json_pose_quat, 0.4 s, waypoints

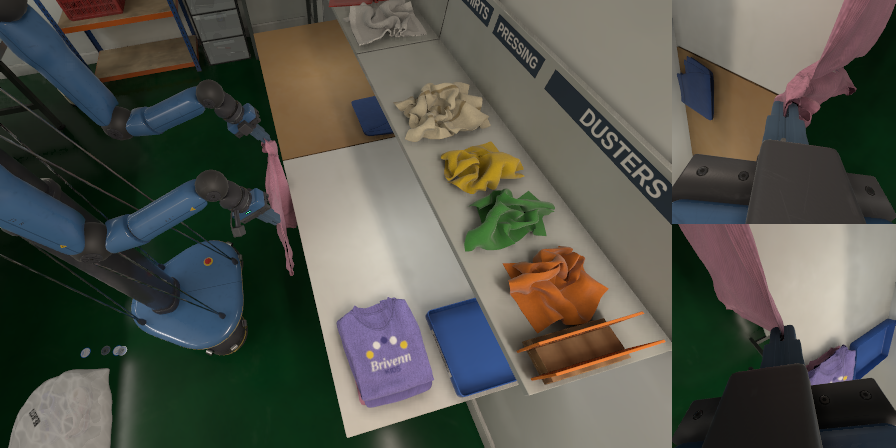R 543 -156 205, 51 0 -86, 86 0 51, 3. L 550 156 227, 51 1 -86, -86 -9 -50, 4. Base. Camera 639 -685 1002, 8 51 -86, 98 -21 -3
{"right": {"position": [0.543, -0.156, 0.205], "rotation": [0.186, 0.680, 0.684, 0.188], "gripper": 0.003}, "left": {"position": [0.550, 0.156, 0.227], "rotation": [0.179, -0.713, 0.651, -0.191], "gripper": 0.004}, "base": [0.000, 0.000, 0.000]}

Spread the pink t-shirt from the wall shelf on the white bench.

{"right": {"position": [0.577, -0.171, 0.192], "rotation": [0.189, 0.679, 0.683, 0.191], "gripper": 0.000}, "left": {"position": [0.587, 0.142, 0.209], "rotation": [0.185, -0.711, 0.649, -0.197], "gripper": 0.000}}
